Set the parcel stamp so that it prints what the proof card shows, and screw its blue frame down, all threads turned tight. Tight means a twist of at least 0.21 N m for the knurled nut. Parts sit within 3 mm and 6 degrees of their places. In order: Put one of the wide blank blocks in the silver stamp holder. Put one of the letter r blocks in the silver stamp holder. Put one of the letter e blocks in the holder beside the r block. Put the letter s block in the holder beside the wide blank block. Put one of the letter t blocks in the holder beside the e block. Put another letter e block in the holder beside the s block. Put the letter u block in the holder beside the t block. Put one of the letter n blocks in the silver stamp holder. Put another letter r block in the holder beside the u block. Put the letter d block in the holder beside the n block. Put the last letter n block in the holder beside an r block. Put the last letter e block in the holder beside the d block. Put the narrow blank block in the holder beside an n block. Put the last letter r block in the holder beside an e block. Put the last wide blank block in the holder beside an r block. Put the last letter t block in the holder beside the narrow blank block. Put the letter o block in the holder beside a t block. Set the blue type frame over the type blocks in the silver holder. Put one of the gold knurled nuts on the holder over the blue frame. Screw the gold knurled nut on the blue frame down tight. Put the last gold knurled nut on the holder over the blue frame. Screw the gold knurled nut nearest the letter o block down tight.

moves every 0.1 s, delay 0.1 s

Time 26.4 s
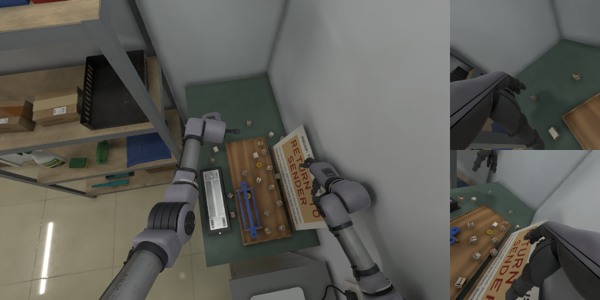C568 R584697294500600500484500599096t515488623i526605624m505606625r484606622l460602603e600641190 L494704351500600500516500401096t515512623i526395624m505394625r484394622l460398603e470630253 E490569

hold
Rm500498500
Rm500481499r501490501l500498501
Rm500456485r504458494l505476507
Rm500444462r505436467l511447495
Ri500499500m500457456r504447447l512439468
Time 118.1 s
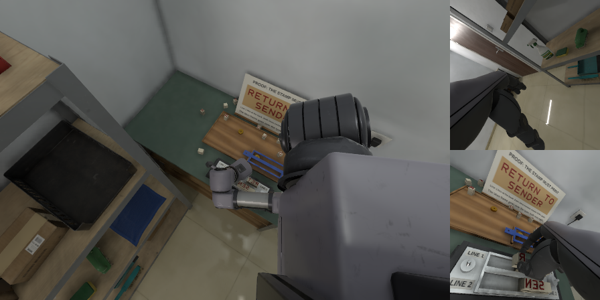C566 R516720322502600505576496564005t514534624i522562625m505545562r488542556l472540551e569650276 L463707171496594466596512525096t515512623i526395624m505394625r484394622l460398603e564645165 E417566

R501514499500503500500
R501511499
R502507499
R505505497
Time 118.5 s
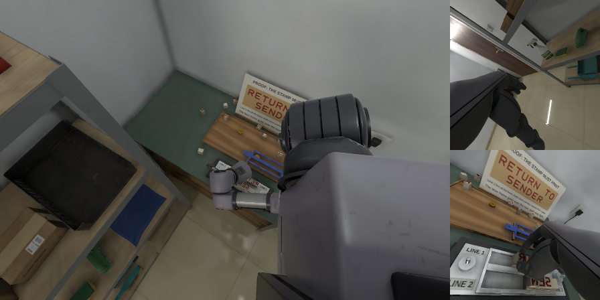C566 R517725321502600505578496562005t516533624i522562625m505545562r488543556l472540551e567650277 L463707171496594466596512525096t515512623i526395624m505394625r484394622l460398603e564645165 E417566

R509503495
R511501494
R510501494
R508502496
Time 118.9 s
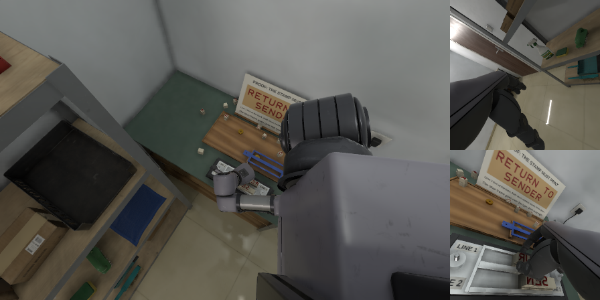C566 R521723317502600505577496564005t516533624i522561625m505545562r488543556l472540551e571646274 L466705167497594466596512526096t515512623i526395624m505394625r484394622l460398603e568642164 E417566

R506502497
R504501499
hold
R501501500
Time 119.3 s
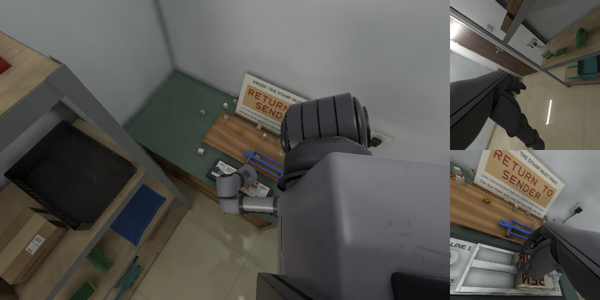C566 R523724316502600505577496564005t516533624i522561625m505545562r488543556l472540551e573645272 L466705167497594466596512526096t515512623i526395624m505394625r484394622l460398603e568642164 E417566

hold
Rt501510497i499491497
R501500501t501503499i500497499
Rt500499500i500501500
R501500501
Rt501500500i500501500
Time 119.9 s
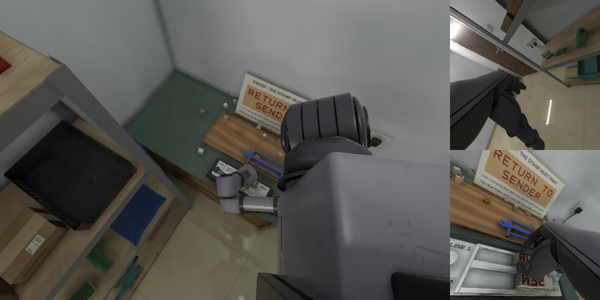C566 R523724316502600504577496564008t515531624i522562625m505545562r488543556l472540551e573645273 L466705167497594466596512526096t515512623i526395624m505394625r484394622l460398603e568642164 E417566

Rt501500500i500501500
R500498501t501500500i500501500
R500490500
R500481500t500499500i500501500
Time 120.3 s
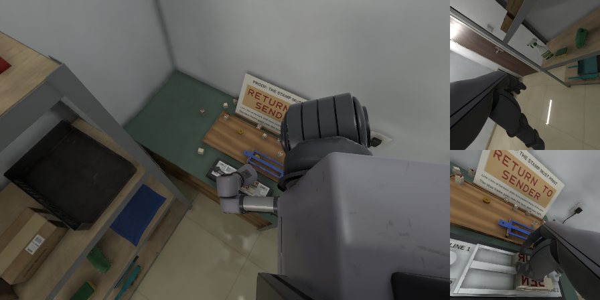C566 R523723316502600504577496564009t515530624i522563625m505545562r488543556l472540551e573645273 L466705167497594466596512526096t515512623i526395624m505394625r484394622l460398603e568642164 E417566

R500477499t500497500i500503500
R500479499t500495500m500499502r500499502l500499502
R499487499m500499506r500499505l500499504
Ri500502501r500499505l501498506
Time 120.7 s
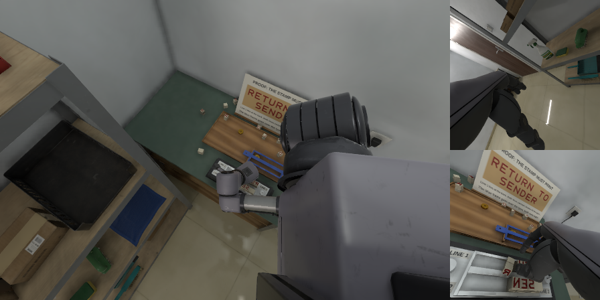C566 R522717318502600505578496562012t516528624i522566625m505545563r488543556l472540551e574646272 L463707171496594466596512525096t515512623i526395624m505394625r484394622l460398603e564645165 E417566

R500499500t499498500m500500506r500499505l500498505
Rm500500506r500499505l500499504
Rm500500505r500499504l500500503 B499499500
Rm500500504r500499503 B497491500
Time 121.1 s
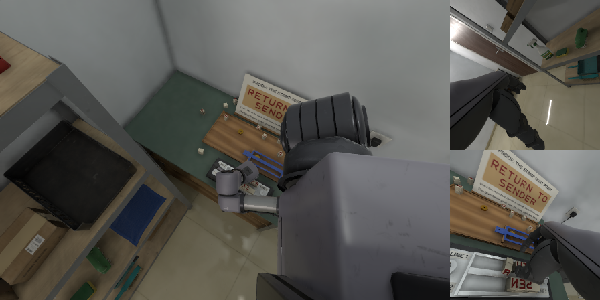C566 R522716318502600504578496562016t515525624i522568626m505544570r489541563l473537557e574646272 L463707171496594466596512525096t515512623i526395624m505394625r484394622l460398603e564645165 E417566

B492477500
B487462499
B484454499
B483453499
